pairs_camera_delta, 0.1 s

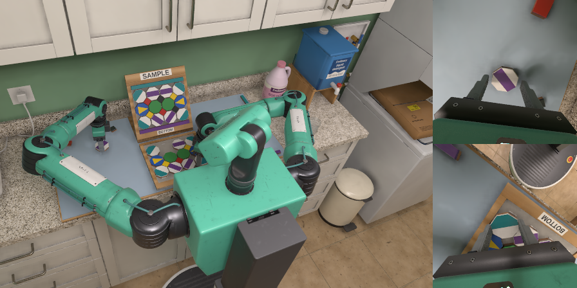R -63 62 1519, -11 68 73, -35 66 -67, 55. L -498 -6 1529, -11 68 73, -24 -73 64, 68. Base. Camera 1207, 11 -67 -73

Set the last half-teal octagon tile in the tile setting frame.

R: position x=-1 y=+4 z=+5 grip=-9 | L: position x=-1 y=+5 z=+5 | base forward=+0 left=+0 turn_left=+0.0
